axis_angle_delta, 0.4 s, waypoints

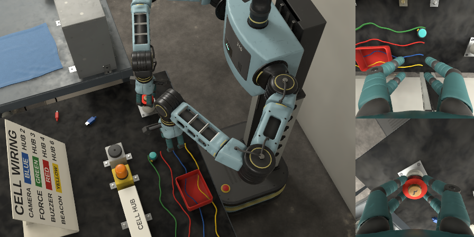R 444 -37 992, 0 0 -100, 49 87 0, 28, tips 19 -22 130, 19 22 131, -19 23 131, -19 -24 131. L 426 193 1054, 0 0 -100, 0 -100 0, 40, tips 19 28 131, 19 -28 131, -19 -28 131, -19 28 131. Base. Camera 621 885 2344, -16 -50 -85, -94 33 -2

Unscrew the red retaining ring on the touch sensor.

right position: 0.0 0.0 0.2; rotation: -0.03 0.02 1.00 3.9; gripper: 2.8; thumb: 0.0 -0.1 0.0; index: 0.0 0.2 0.0; middle: 0.0 0.2 0.0; ring: 0.0 -0.2 0.0
left position: 0.0 0.0 0.0; rotation: 0.13 -0.99 0.07 0.1; gripper: 4.0; thumb: 0.0 0.0 0.0; index: 0.0 0.0 0.0; middle: 0.0 0.0 0.0; ring: 0.0 0.0 0.0
base: 0.0 0.0 0.0
